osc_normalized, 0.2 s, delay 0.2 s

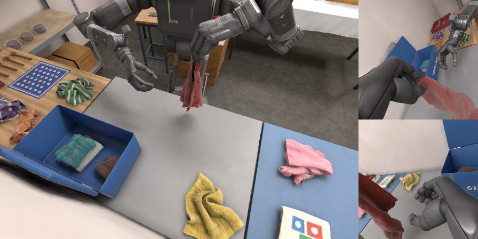R 501 -24 1021, 0 88 -47, 100 0 0, 34, tips 15 22 125, 21 71 125, 4 72 126, -12 72 122, -27 74 109. L 511 162 1183, 11 -27 -96, -38 88 -29, 1, tips 21 -43 122, 20 -61 126, 4 -56 125, -12 -52 121, -28 -55 109. Base. Camera 965 214 1514, -53 -14 -84, -25 97 0

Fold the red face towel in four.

[0.000, 0.000, 0.000, 0.000, 0.000, 0.000, 0.29, 0.000, 0.000, 0.000, 0.000, 0.000, 0.000, 0.000, 0.000, 0.000, 0.000, 0.000, 0.000, 0.000, 0.000, 0.000, -0.009, -0.027, -0.002, -0.019, -0.007, -0.194, 1.00, 0.000, 0.000, 0.000, 0.000, 0.000, 0.000, 0.000, 0.000, 0.000, 0.000, 0.000, 0.000, 0.000, 0.000, 0.000, 0.000, 0.000, 0.000]
